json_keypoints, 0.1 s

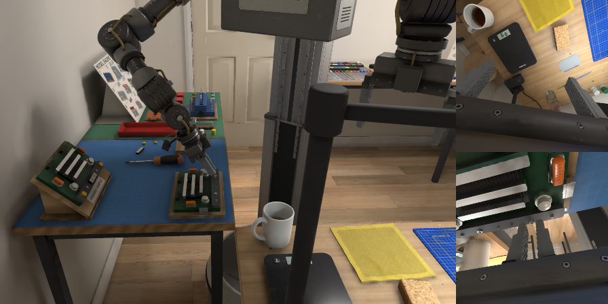R 311 -74 61, -31 37 -88, -77 -64 0, 14. L 398 412 363, 0 0 -100, 0 100 0, 110. Camera 998 479 590, -72 -51 -47, -59 81 2
{"right": {"points": [348.5, -118.1, 166.0, 324.5, -63.2, 60.6, 298.5, -84.8, 60.7]}, "left": {"points": [398.5, 412.0, 482.9, 398.4, 477.0, 362.9, 398.4, 347.0, 362.9]}}

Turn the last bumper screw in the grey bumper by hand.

{"right": {"points": [342.9, -103.4, 181.5, 322.5, -62.4, 69.3, 300.2, -87.8, 69.2]}, "left": {"points": [398.4, 412.4, 482.7, 398.2, 477.4, 362.7, 398.4, 347.4, 362.7]}}
